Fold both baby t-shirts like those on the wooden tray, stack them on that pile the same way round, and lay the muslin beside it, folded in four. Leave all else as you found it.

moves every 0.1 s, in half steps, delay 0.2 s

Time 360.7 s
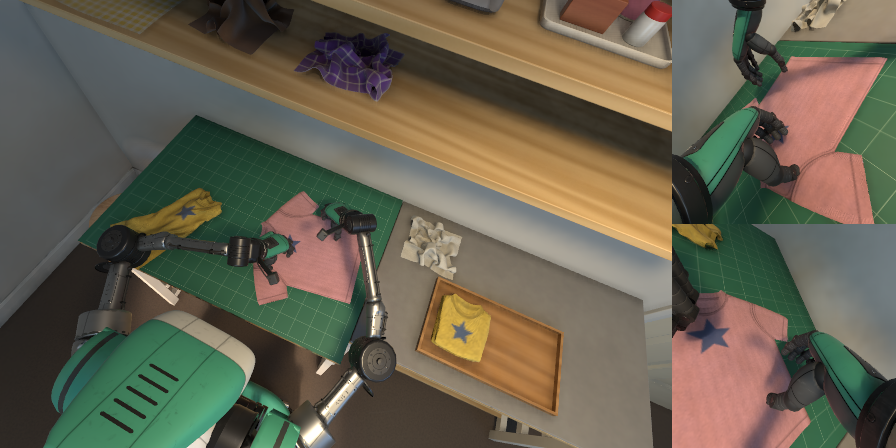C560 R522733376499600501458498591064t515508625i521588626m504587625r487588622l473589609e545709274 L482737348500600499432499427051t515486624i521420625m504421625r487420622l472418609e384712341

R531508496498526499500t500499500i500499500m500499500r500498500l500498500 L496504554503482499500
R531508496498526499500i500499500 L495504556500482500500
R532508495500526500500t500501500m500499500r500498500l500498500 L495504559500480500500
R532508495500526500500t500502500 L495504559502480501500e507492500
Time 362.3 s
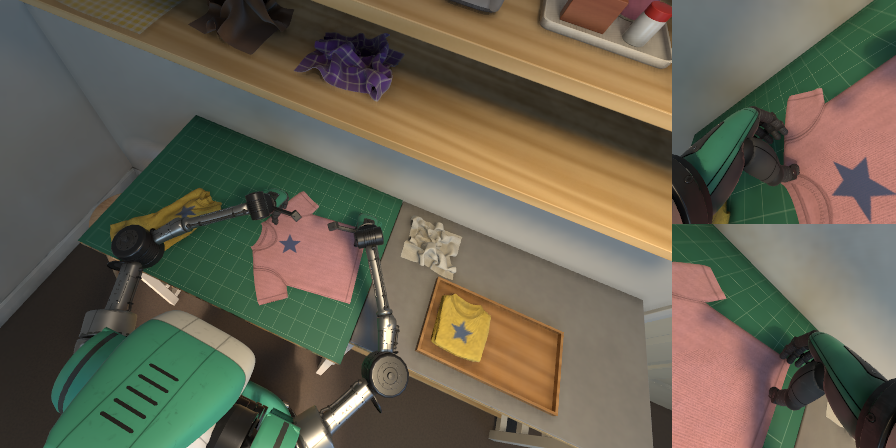C560 R545739373500600500525500597048t515516624i521579626m504580625r487580622l473582609e551708266 L479740390500600499474499404051t515486625i521420625m504421625r487420622l472418609e393712341

hold
R498500499
R498508499 L498506499
R498514499500502500500 L499514497
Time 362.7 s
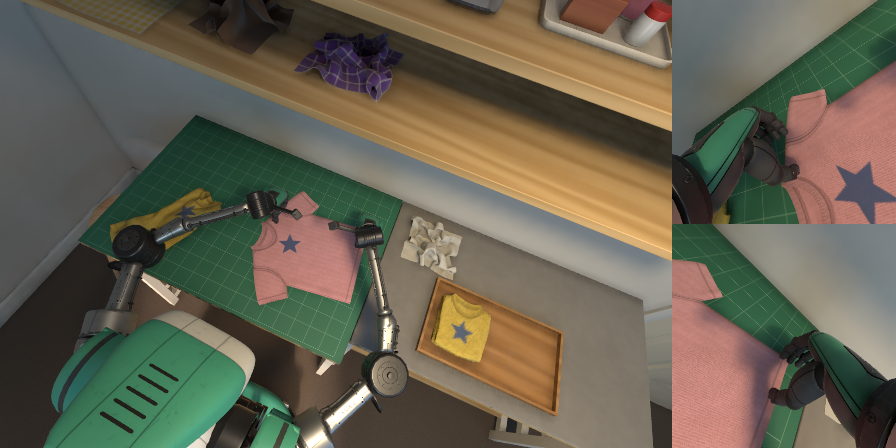C560 R546739373500600500525500597050t515514625i521579626m504579625r487580622l473582609e551708267 L479740391500600500474500403051t515486625i521420625m504421625r487420622l472418609e393712341

R498520499 L502522494
R498524499 L502526494e497506501
R499524497 L502524494e496504499
R499518497 L502518497
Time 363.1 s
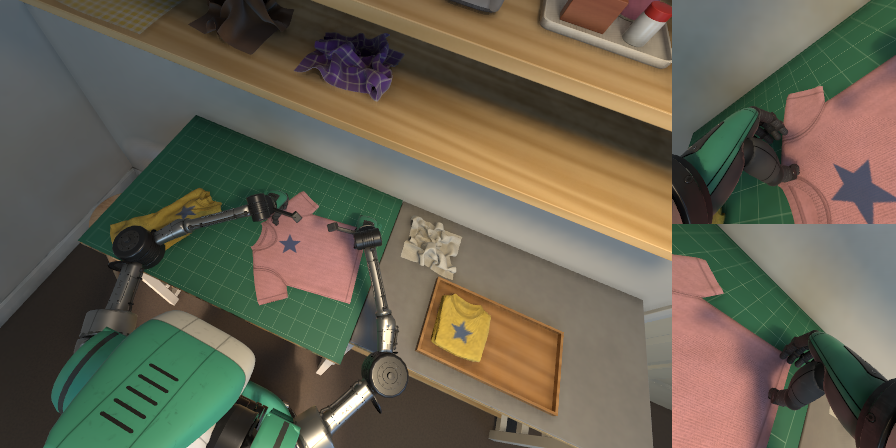C560 R545743373500600500526500597050t515514624i521579626m504579625r487580622l473582609e552709266 L479744390500600500474500403051t515486625i521420625m504421625r487420622l472418609e393713341

R498508499
R498504499502500501500
L498500499
hold
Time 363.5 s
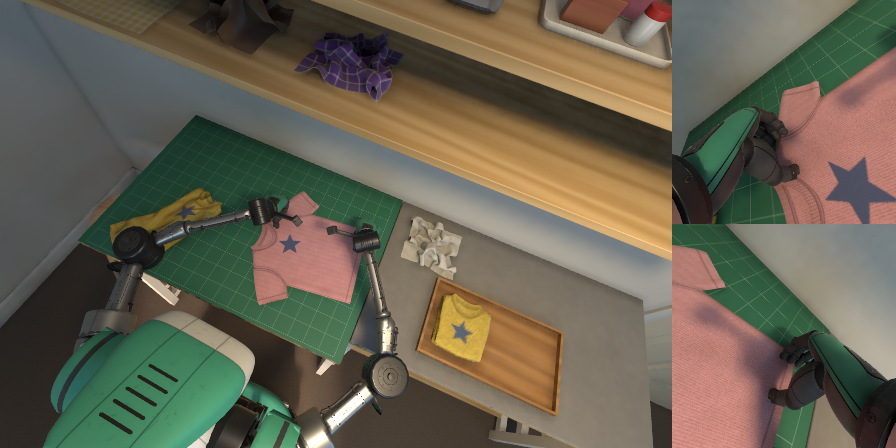C560 R545746373500600500526500597050t515514624i521579626m504579625r487580622l473582609e552711266 L479747390500600500474500403051t515486625i521420625m504421625r487420622l472418609e392714341

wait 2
R500502500 L500500500
R500504500 L500502500
R498504499 L500504500
R498506499 L500506500
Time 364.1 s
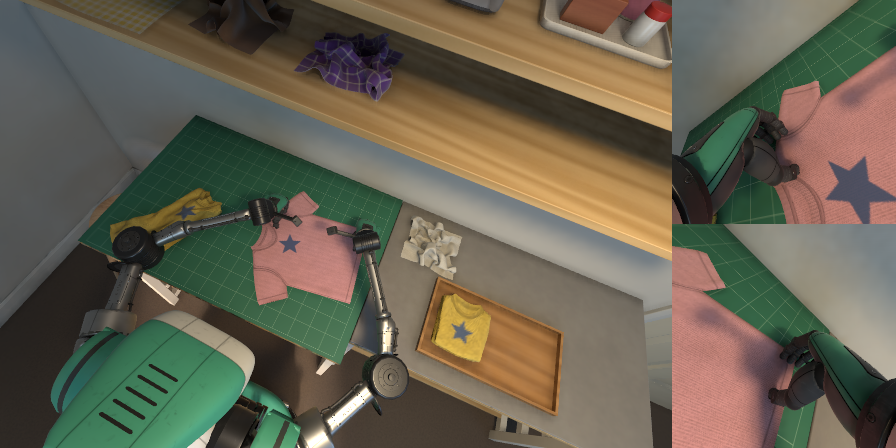C560 R545746373500600500526500597050t515514624i521579626m504579625r487580622l473582609e552711265 L479747390500600500474500403051t515486625i521420625m504421625r487420622l472418609e392714341

Ri500500499 L500506500
R500506500 L500506500
L500506500
Rt500502500i500498500m500498500r500498500l499498500 Lt500498500i500502500m500502500r500502500l500502500
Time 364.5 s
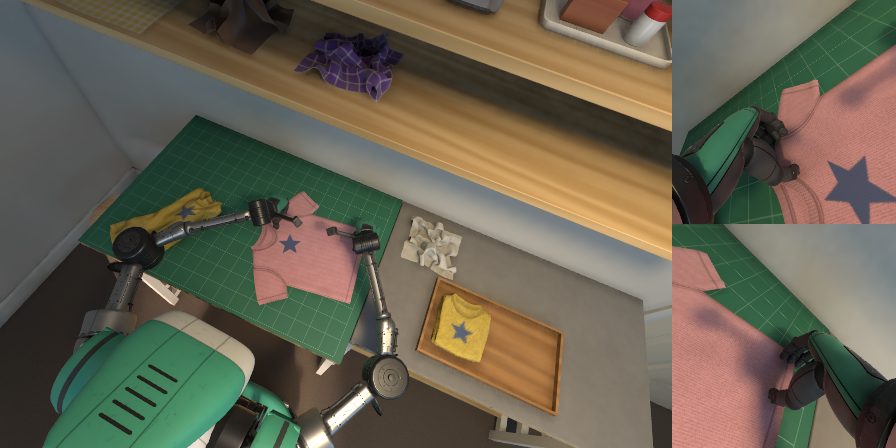C560 R545747373500600501526499596050t515514624i521579626m504579625r487580622l473582609e552711265 L479748390500600500474500403050t515486624i521420625m504421625r487420622l472418609e392715341

R499508497t501509499i500496500r500494500l499494500 L499506497t501491499i500504500r500505500l500505500
R499508494t501519497i500491499m500495499 Lt501482497i500509499m500504499
R499506494t502527494i500487498m500493499r500495500l500496500 L499506494t502473494i500514498m500507499r500504500l500504500
R501506496t502523494i500487498m500492499r500496500l500496500 Lt502477494i500514498m500508499r500504500l500504500
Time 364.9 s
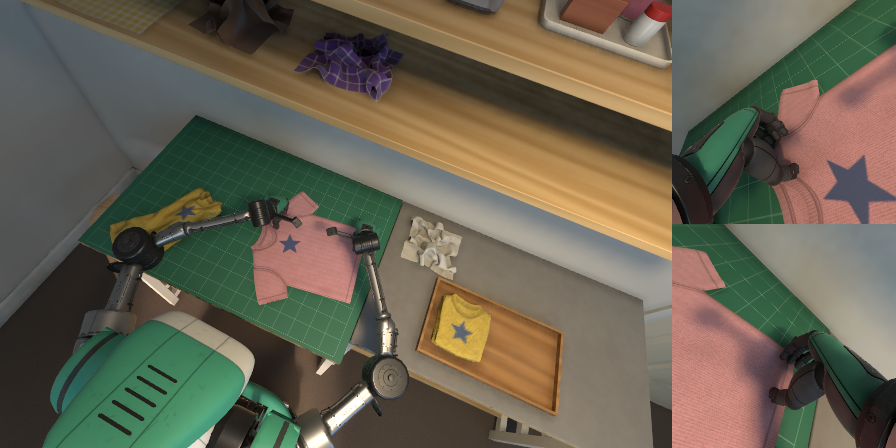C560 R545747372500600501526499597045t515517624i521577625m504578625r487577622l472578609e552711265 L479749389500600500474500403045t515482624i521422625m504422625r487424622l472422609e392715341

R501506496t501514496i500490498m500492499r500494500l500495500 L499504494i500511498m500508499r500506500l500506500
R500504493498500499500t500503500i500495500m500494500r500493500l500494500 Lt500497500i500506500m500506500r500507500l500507500
R500504493t499496503i500498501r500494500l500494500 L499504494t499504503i500502501r500507500l500507500
R499504494t499493503i500500501m500498501r500495500l500495500 L499504494t499507503i500500501m500502501r500505500
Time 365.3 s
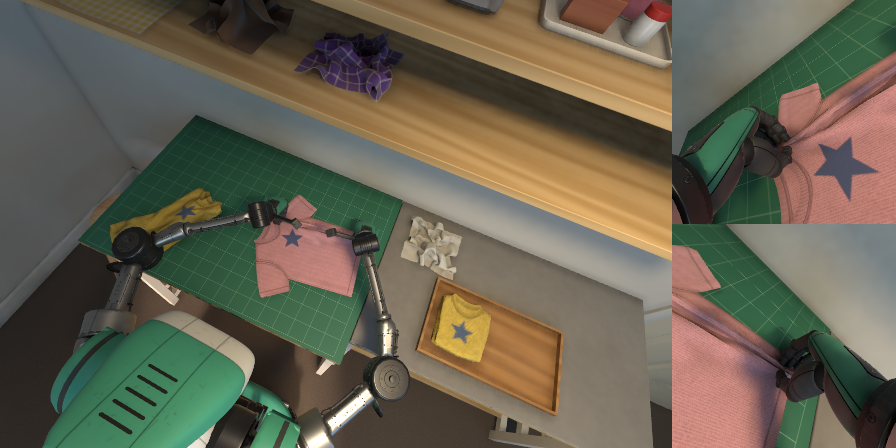C560 R545747372500600501526499597009t517542618i521564623m504569623r487570622l472572609e553712264 L479749388500600501474501403009t517457618i521436623m504431623r487429622l472428609e391715341

R499506494t499493503m500499501r500496500l500495500 L497504493t499506503r500505500l500504500
R499508494i500500501r500497500 L497506493t499505502l500503500
R500508493t500495502i500501501m500500501r500499500l500499500 L499506494t499505502i500499501m500500501r500501500l500501500
R500508493t499493502i500501501r500502500l500503500 L500506493t499507502r500497500l500498500
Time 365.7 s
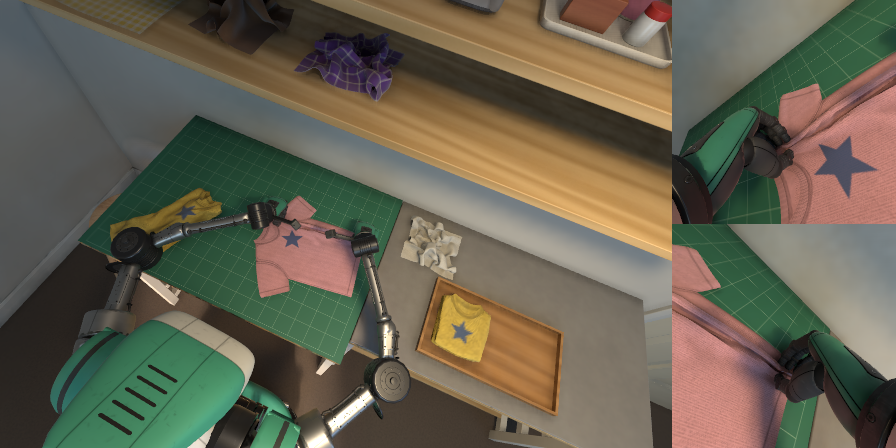C560 R545747371500600501526499597014t516536622i521564624m504566624r487564622l472566609e553712264 L479749388500600501474501403014t516464622i521436624m504434624r487436622l472434609e391715341

R500508493t500498501m500501501r500499500l500499500 L500506493t500502501i500498501m500499501r500500499l500501500
Rt500506499i500496499m500499500 L499506494t500494499i500503499m500501500r500501500
R499508494t501516495i500492498m500496499 L499508494t501485496i500508498m500504499
R500508493t502521492i500488496m500494498 L499506494t502479492i500512496m501506498r500502500
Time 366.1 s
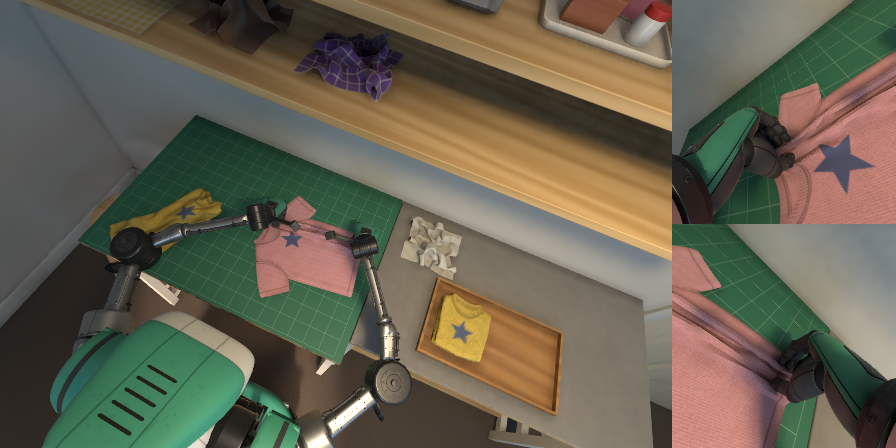C560 R544747370500600501526499597019t516533623i521566625m504567625r487564622l472566609e554712263 L479749387500600501474501403019t515467623i521434625m504433625r487436621l472435609e390715341

R500508493t502517493i500490497m500494498r500498500l500499500 L499504494t502482493i500510497m501506498l500501500
R500506493l500498500 L499504494i500508498r500502500l500502500
L499504494m500504499
R499506494i499491497m500496499r500499500 L499504494t501489495i499509497r500502500l500502500
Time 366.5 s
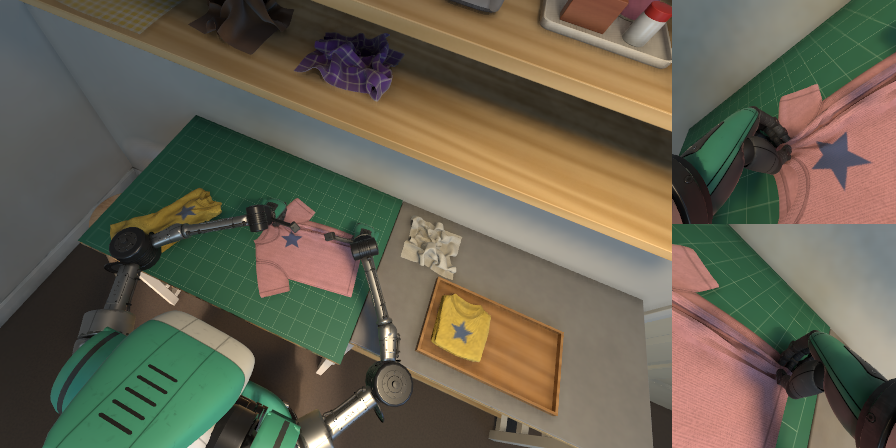C560 R544747369500600501526499597002t516545620i521561624m504562623r487561622l472564609e555712262 L478749386500600501474501403001t516455620i521440624m505438623r487438621l472436609e390715341

R499506494t501511495i499490497l500499500 L499506494t501488495i499510497m500504500r500502500
R499506494r500499500 L499506494m500504499l500502500
R501508496t501512495l500499500 L499506494r500502500
R501508496m500496499r500499500 Lt502487494i500511497m500505499
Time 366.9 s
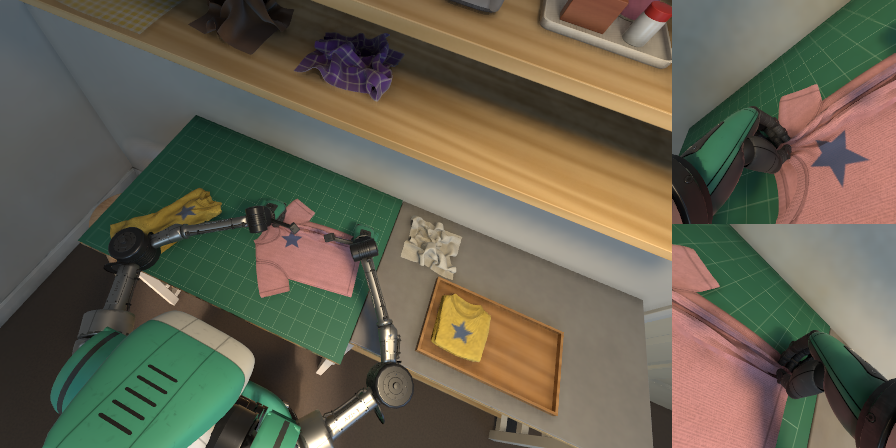C560 R544747368500600501526499597001t516545620i521561624m504561624r487560622l472562609e555712261 L478749385500600501474501403000t516454620i521439624m504438624r487441622l472439609e389715341

Ri500489497 Ll500501500
Rl500499500 Lr500501500
Rt501512495r500499500 L501506498t501486494i499512496m500505498r500501500l500501500
R501508498m501495499 Ll500501500
Rt501513494i499488496l500499500 Lm500505498r500501500
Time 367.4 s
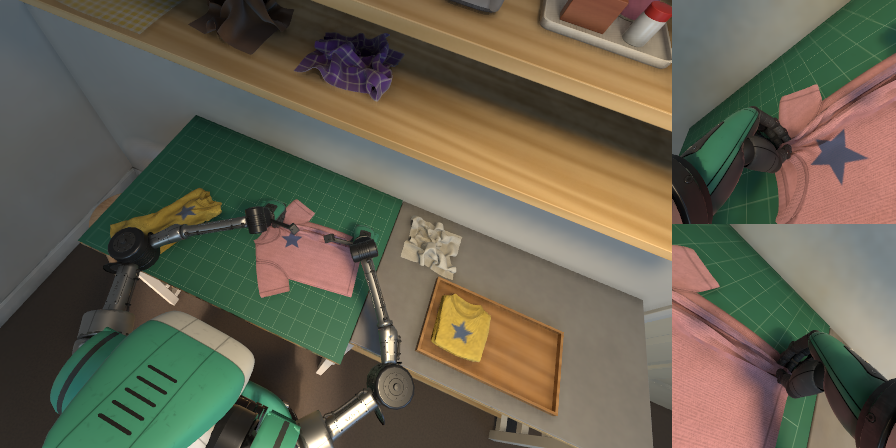C560 R544747367500600501526499597001t516545621i521561624m504561624r487559622l473560609e555712261 L478749384500600501474501403000t516454621i521440625m504440624r487443622l472441609e389715341

Rr500499500 Lt502485493i500513496l500501500
Rt501514494 Lr500501500
hold
Rm500495498l500499500 Lm500506498
R501506498r500499500 L501504498l500501500
R501498498i500487496 L499496497
R501488496 L499484497r500501500
R502474494 L499470497i499513495
R500462493t501515493 L499460497
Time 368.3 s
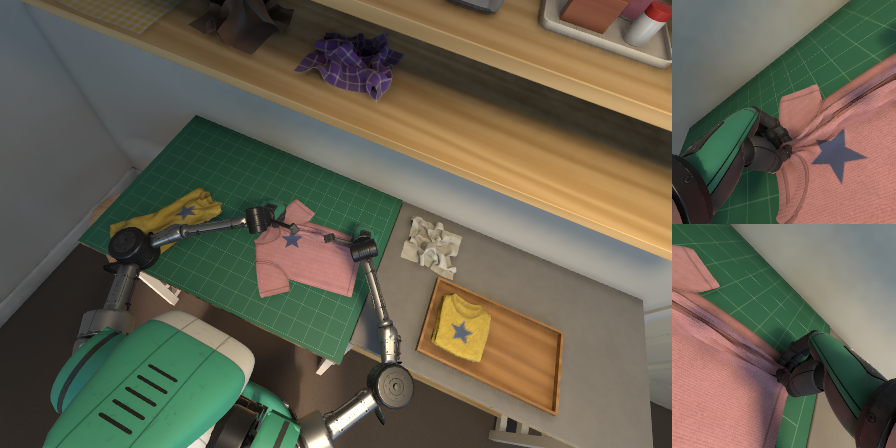C560 R544747367500600500526500597001t517545621i521561625m504560624r487557622l473559609e555712261 L478748384500600500474500403000t517455621i522440625m504441624r487444622l472443609e389715341

R500460493m500495498r500499500l500499500 L498460496t501484492
R499462494 L498462496
R498468496497498501500 L499466497
R498474496m500495498 L499474497t501484493
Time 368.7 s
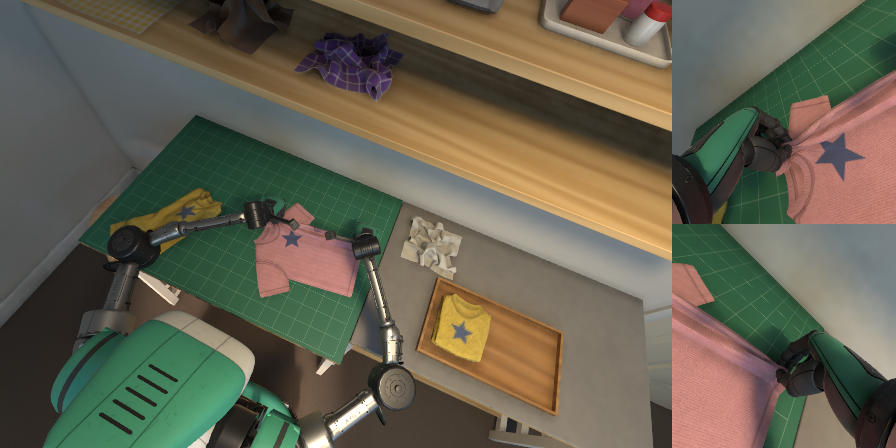C560 R544739366500600500526500597000t517545621i522561625m504560624r487556622l473558609e555710260 L478740384500600500474500403000t517454621i522440625m504442624r487445622l472443609e390713341

R499486497 L498486499
R501494498
Ri499487495 L500498500i499514495m501504498l500501500
hold
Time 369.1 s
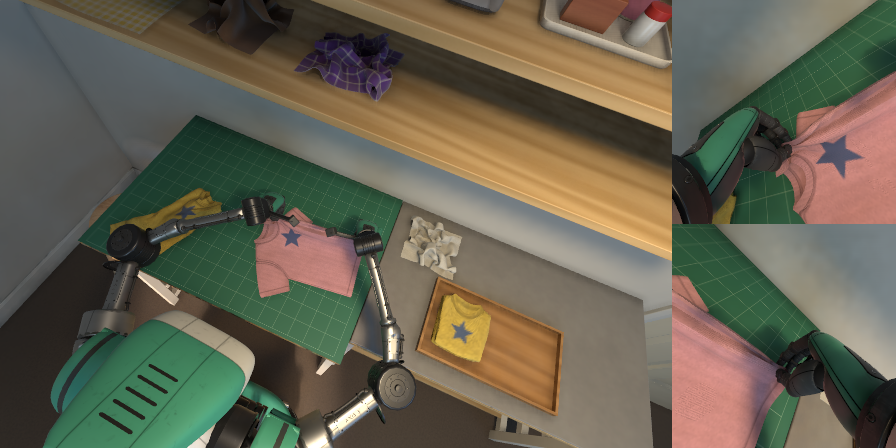C560 R543735365500600499525501597000t517545621i522561625m504559624r487556622l473558609e555708261 L477736383500600500474500403000t517454622i522440625m504442624r487445622l472443609e390710341

Lt501484492m501505498r500501500
hold
R500498500
R498488499501500498500 L499488497
R499472497503500499500e493498500 L499472497e509498494
R498456496e486492500 L499456497e513490484
R498444496e479476503 L498446496501500498500e513476480
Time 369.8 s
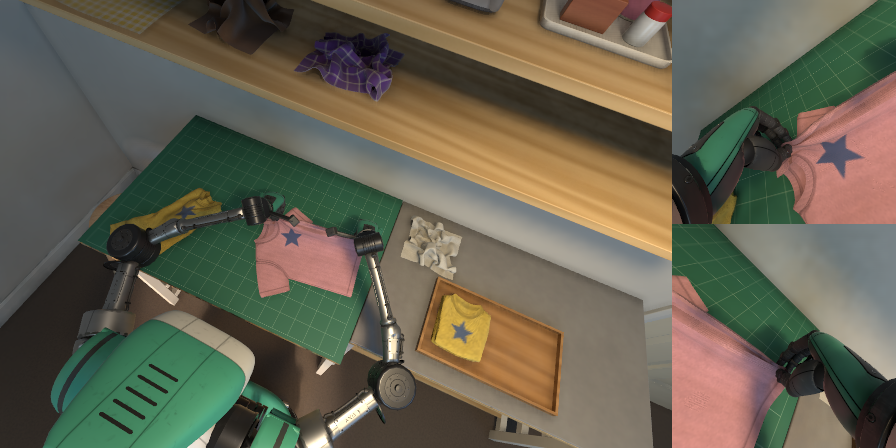C560 R544734365500600499525501597000t517545621i522561625m504559624r487556622l473558609e555707261 L478735383500600500474500403000t517454622i522440625m504442624r487446622l472444609e391710341

R498442496501500498500e478472505 L498444496e516474479
R501452498e479470503 L498452499e513472480
R502458501e478466500 L502456501502500501500e511466479
R500460500e478462500 L500458500e509462479
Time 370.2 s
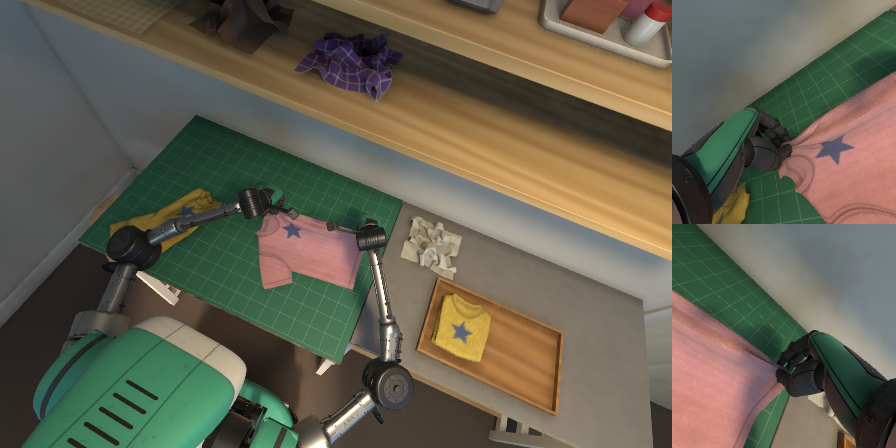C560 R543722364500600501525499597000t517545621i522561625m504559624r487556622l473558609e551703261 L477723383501600500474501403000t517454622i522440625m504442624r487446622l472444609e394706337

R498458499e478460500 L501458498e509462479
R501456498e478462500 L498458499e509464479
R500458500e478462500 L500458500e510462480
R500462500e478462500 L501462503e509462479
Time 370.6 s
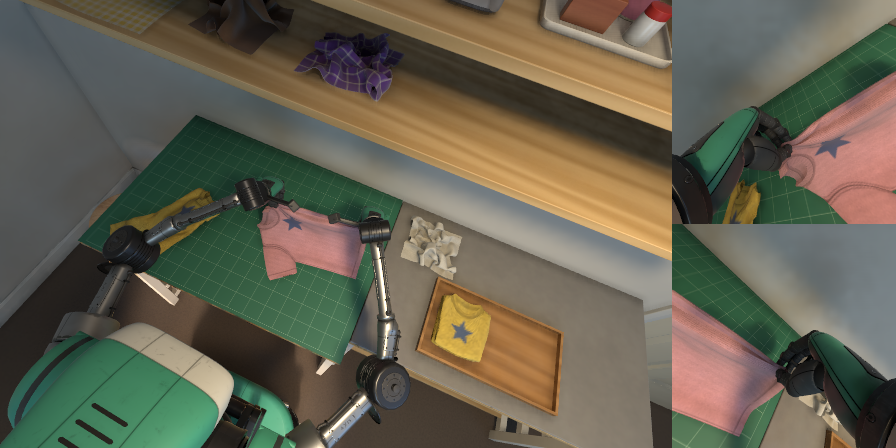C560 R543713365500600501525499597000t517545621i522561625m504559624r487556622l473558609e547695261 L477714383500600501474501403000t517454622i522440625m504442624r487446622l472444609e396698333

R499460502e477460502 L502460501e511462479
R500460500500502500500e475460503 L500458500e513464480
R500462500e475462503 L500460500e513466480
R500468500e475464503 L500466500498500499500e514468478
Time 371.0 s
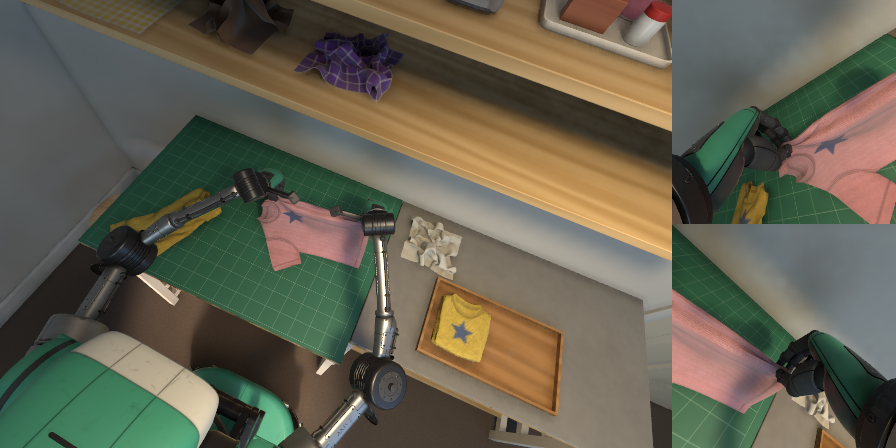C560 R543704365500600501525499597000t517545621i522561625m504559624r487556622l473558609e542687262 L477705383500600501474501403000t517454622i522440625m504442624r487446622l472444609e398690329

R502476501498500499500e475468503 L502476501e511472479
R502490501e478486505 Le513490484
Re488502507 L502500501
R502506501
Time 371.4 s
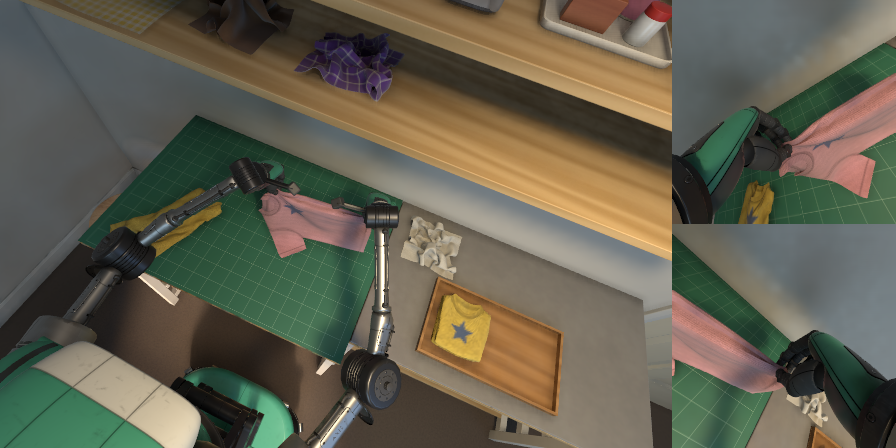C560 R544697365500600500526500597000t517545621i522561625m504559624r487556622l473558609e536679262 L477698383500600500474500403000t517454622i522440625m504442624r487446622l472444609e401683324

hold
L498494499500500500500
hold
hold
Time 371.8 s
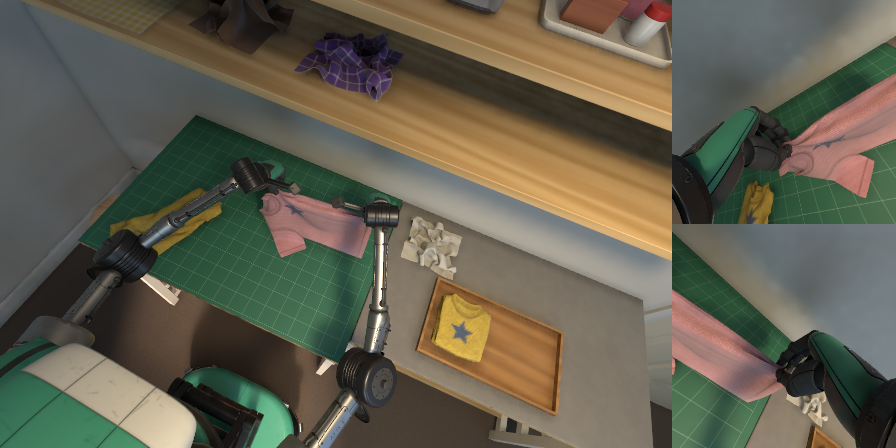C560 R544698365500600499526501597000t517545621i522561625m504559624r487556622l473558609e535680263 L478699384500600500474500403000t517454622i522440625m504442624r487446622l472444609e402684323

hold
R500498500499500502500
hold
L500498500
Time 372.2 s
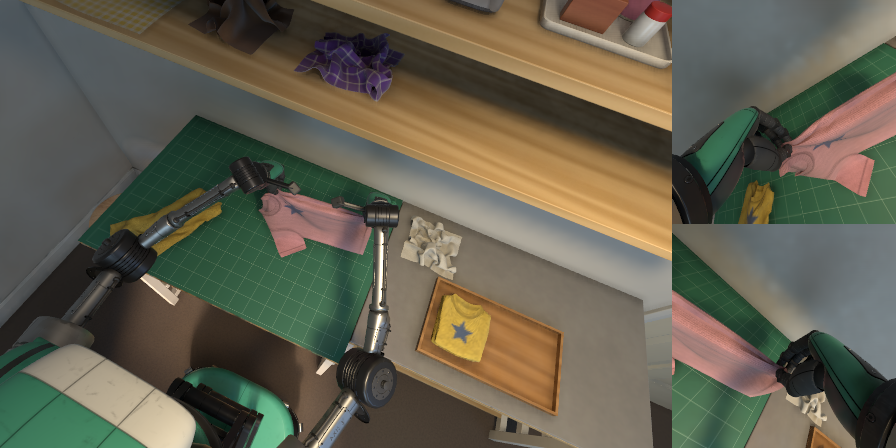C560 R544697365501600500526500597000t517545621i522561625m504559624r487556622l473558609e535680263 L477698383500600500474500403000t517454622i522440625m504442624r487446622l472444609e402683323

hold
hold
hold
hold
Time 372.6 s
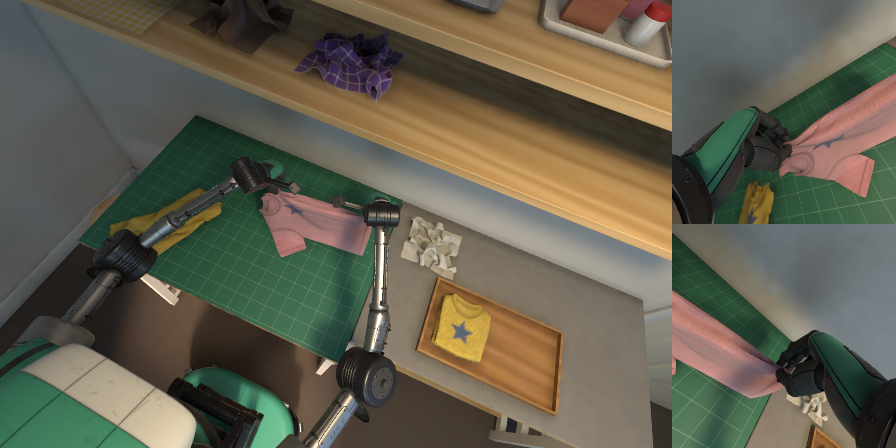C560 R544698365500600499526501597000t517545621i522561625m504559624r487556622l473558609e535680263 L478698383500600500474500403000t517454622i522440625m504442624r487446622l472444609e402683323

hold
hold
R492494490500504500500 L493494500502504501500
R481490481503508499500 L486490500503510499500
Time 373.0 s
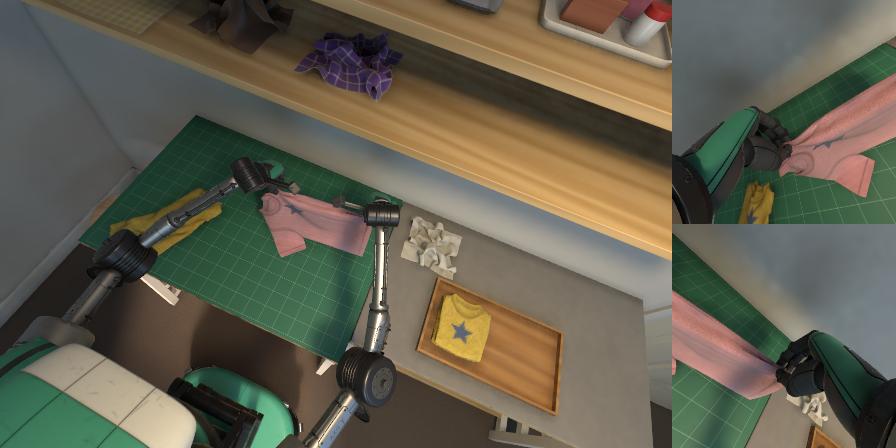C560 R544697365500600499526501597000t517545621i522561625m504559624r487556622l473558609e535680263 L478698383500600500474500403000t517454622i522440625m504442624r487446622l472444609e402683323

R476488475503512499500 L480488501503514499500
R474486471500514500500 L479488503503514499500
R469484468500516500500m501496499 L476486504504516498500
R465484465500518500500 L476484504504518498500
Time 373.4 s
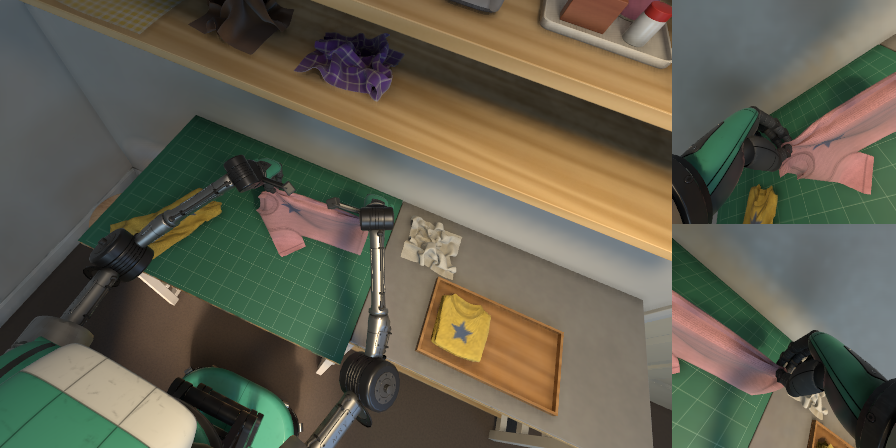C560 R541696362500600500531499595000t517545621i522561625m504559624r487556622l473558609e537682260 L475697384500600501469501405000t517454622i522440625m504442624r487446622l472444609e399684324

R462484463500518500500 L476482504504520498500
R458482461500520500500 L475482505504520498500
R453480458500520500500 L478482505504522498500
R450480456500522500500 L477482506504522498500
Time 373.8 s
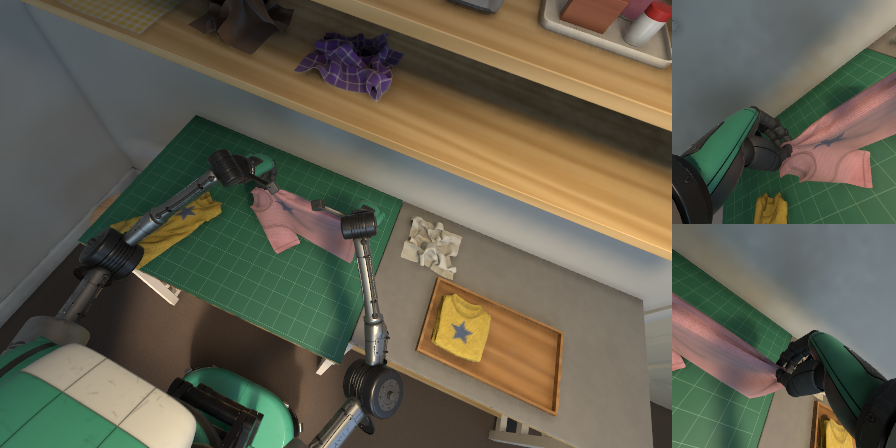C560 R533693355500600501543499590000t517545621i522561625m504558624r487556622l473558609e539684258 L471694385502600504457504410000t517454622i522440625m504442624r487446622l472444609e393685325

R446480455500522500500 L478480505505524496500
R441480455500522500500i498487496 L478480505505524496500
R438478452499524497500e492486512 L478478505505524496500
R437478454499524497500t502516493e497468512 L481478504505524496500
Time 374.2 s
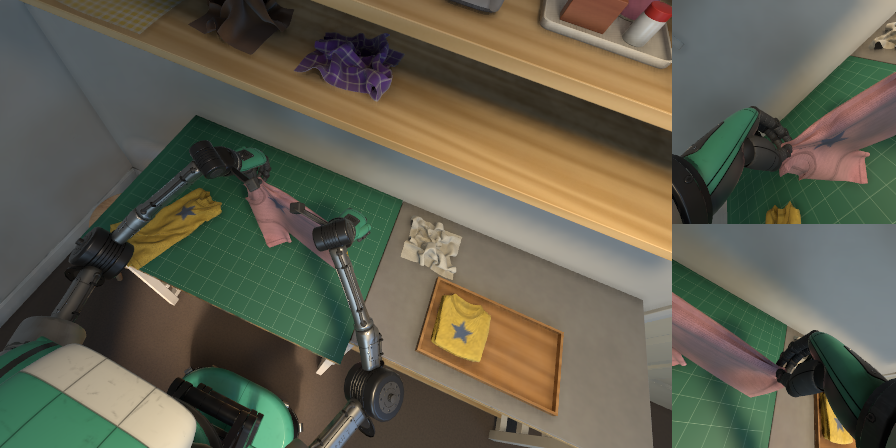C560 R523689346501600502556498583000t516545621i522560625m504558624r487556622l473558609e539685257 L466690386504600506443508419000t517454622i522440625m504443624r487446622l472444609e387686325

R436476456500524500500t502516493i500486495m500495498r500499500l500499500e502448511 L481478504503526495500
R433476456500524500500i500486495e505418508 L482480502503526495500
R433476459500524500500e503390502 L483480501504524493500
R435476460500524500500t502517492l500499500e496384499 L484480499504524493500
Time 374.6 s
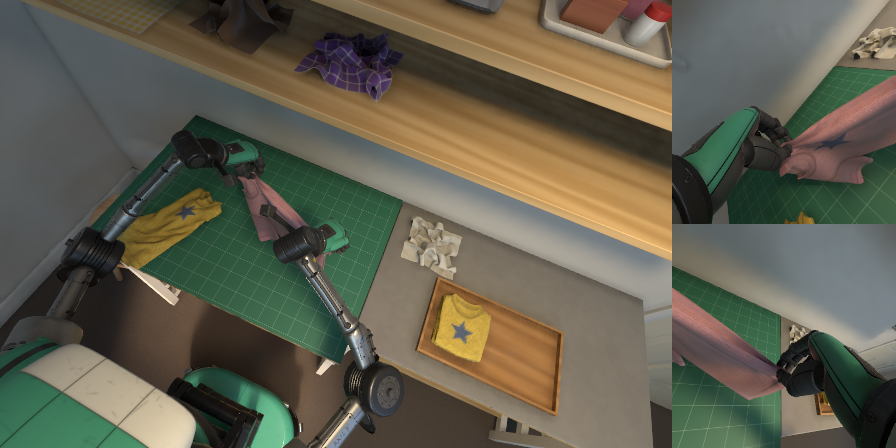C560 R510685336502600503570496572000t516545621i521560625m504559625r487556622l473558609e539680259 L462686387508599508429512431000t517454622i522440625m504443624r487446622l472444609e383685325

R437478461498522499500r500499500e482390502 L486482496503524495500
R437478464498522499500e471398505 L486480496503522495500
R441480469500522500500e462408504 L486480496503522495500
R445480471500520500500e456420505 L487482494503522495500
